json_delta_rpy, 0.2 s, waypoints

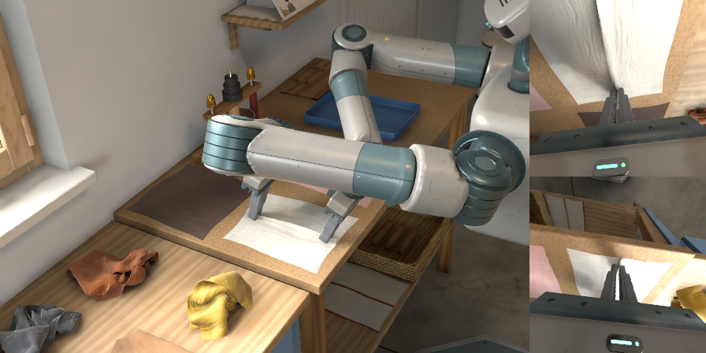R 422 144 17, 41 0 -91, 0 100 0, 7. L 625 145 16, 31 0 -95, 1 100 0, 6. Base. Camera -175 1237 990, 48 -69 -54, -84 -53 -7

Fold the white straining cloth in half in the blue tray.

{"right": {"position": {"x": -0.2, "y": 0.1, "z": -2.6}, "rotation": {"roll": 0.0, "pitch": -0.4, "yaw": -0.5}, "grip": 0.01}, "left": {"position": {"x": 0.2, "y": -0.1, "z": -3.9}, "rotation": {"roll": 0.1, "pitch": 0.2, "yaw": -0.4}, "grip": 0.06}, "base": {"forward": 0.0, "left": 0.1, "turn_left": 0.0}}
